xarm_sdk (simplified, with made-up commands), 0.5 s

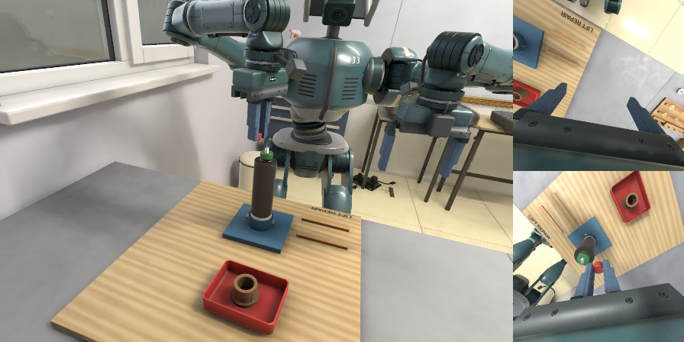R 504 -180 267, 1 0 -100, 83 -56 1, 17. L 510 132 230, 0 0 -100, 0 100 0, 110. Base. Camera 1045 -143 456, -89 -6 -45, -10 99 7
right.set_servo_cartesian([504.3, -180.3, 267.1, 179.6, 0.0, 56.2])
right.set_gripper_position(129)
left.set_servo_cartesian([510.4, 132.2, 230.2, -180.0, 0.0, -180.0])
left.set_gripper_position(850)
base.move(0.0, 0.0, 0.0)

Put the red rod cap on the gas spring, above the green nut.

right.set_servo_cartesian([477.3, -158.0, 250.3, 180.2, 0.2, 54.8])
right.set_gripper_position(0)
left.set_servo_cartesian([510.4, 132.2, 230.0, -180.0, 0.0, -180.0])
base.move(-0.2, -0.1, 0.0)
